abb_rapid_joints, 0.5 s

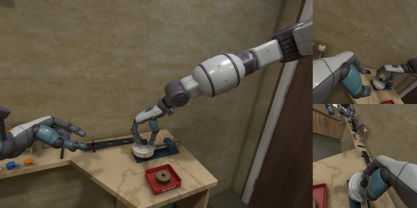R joints 92 54 -116 109 50 -30 38, 619 -173 86, 0 -1 -100, 77 64 -1, 32, tips 21 31 153, 33 84 155, 9 84 154. L joints 19 42 -22 112 82 -43 28, 576 90 193, -13 -86 -50, -98 18 -4, 29, tips 22 -24 153, 22 -92 155, 8 -54 93. Torso joints 560. Base. Camera 98 157 476, 76 -56 -33, -57 -82 6
T_ROB_R: MoveAbsJ [92.2,53.5,-115.5,108.5,50.2,-29.8,37.6], vmax, fine, tool0;
T_ROB_R: g_MoveTo 32.4;
T_ROB_R: Set_thumb [21.5,31.4,153.3];
T_ROB_R: Set_index [33.5,84.2,154.8];
T_ROB_R: Set_middle [9.2,84.2,154.5];
T_ROB_L: MoveAbsJ [19.0,41.5,-22.2,112.1,81.7,-42.7,28.1], vmax, fine, tool0;
T_ROB_L: g_MoveTo 29.3;
T_ROB_L: Set_thumb [21.9,-23.6,153.4];
T_ROB_L: Set_index [22.0,-92.4,155.1];
T_ROB_L: Set_middle [8.4,-54.2,92.8];
Set_torso [560.4];
Set_base [0.0,0.0,0.0];

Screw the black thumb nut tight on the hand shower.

T_ROB_R: MoveAbsJ [99.6,50.2,-124.3,101.8,96.3,-21.0,-19.4], vmax, fine, tool0;
T_ROB_R: g_MoveTo 32.6;
T_ROB_R: Set_thumb [21.6,31.1,153.3];
T_ROB_R: Set_index [33.4,84.0,154.7];
T_ROB_R: Set_middle [9.3,84.6,154.5];
T_ROB_L: MoveAbsJ [19.2,41.6,-22.2,112.4,81.4,-42.7,28.4], vmax, fine, tool0;
T_ROB_L: g_MoveTo 29.1;
T_ROB_L: Set_thumb [22.5,-23.1,153.4];
T_ROB_L: Set_index [21.9,-92.2,155.1];
T_ROB_L: Set_middle [8.8,-54.5,92.9];
Set_torso [559.5];
Set_base [-0.1,0.0,0.0];
